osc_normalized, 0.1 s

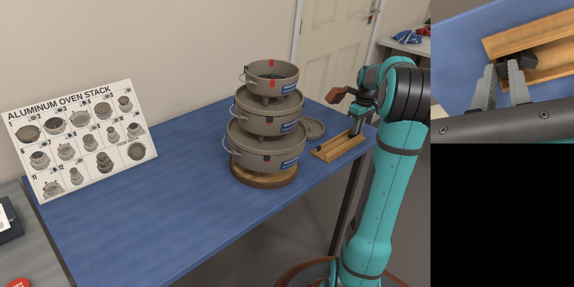R 162 -572 30, 0 0 -100, 50 86 0, 16. Camera 154 708 762, 37 -74 -57, -90 -44 -1

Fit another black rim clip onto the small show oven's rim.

[0.000, 0.000, 0.000, 0.000, 0.000, 0.000, 1.00]
